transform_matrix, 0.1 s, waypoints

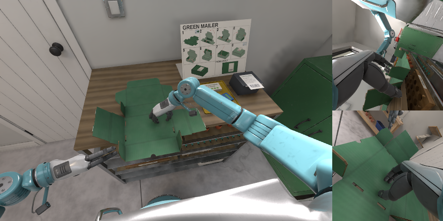R 471 -62 18, 11 0 -99, 0 100 0, 33, tips 16 21 124, 21 67 125, 4 70 125. L 322 174 73, 49 -51 -71, 7 83 -55, 89, tips 15 5 124, 21 -99 126, 4 -99 126. Base. Camera 122 -14 546, 60 -12 -79, -20 -98 0
right matrix: -0.994 0.002 0.107 0.471 0.003 1.000 0.005 -0.062 -0.107 0.005 -0.994 0.018; gripper: 0.033; thumb: 0.016 0.021 0.124; index: 0.021 0.067 0.125; middle: 0.004 0.070 0.125
left matrix: -0.868 0.070 0.491 0.322 -0.222 0.831 -0.511 0.174 -0.444 -0.552 -0.706 0.073; gripper: 0.089; thumb: 0.015 0.005 0.124; index: 0.021 -0.099 0.126; middle: 0.004 -0.099 0.126
base: 0.000 0.000 0.000

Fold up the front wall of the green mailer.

right matrix: -0.995 -0.001 0.101 0.470 0.000 1.000 0.005 -0.064 -0.101 0.005 -0.995 0.002; gripper: 0.032; thumb: 0.015 0.023 0.124; index: 0.021 0.070 0.126
left matrix: -0.865 0.073 0.496 0.308 -0.223 0.831 -0.510 0.144 -0.449 -0.552 -0.702 0.063; index: 0.021 -0.099 0.125
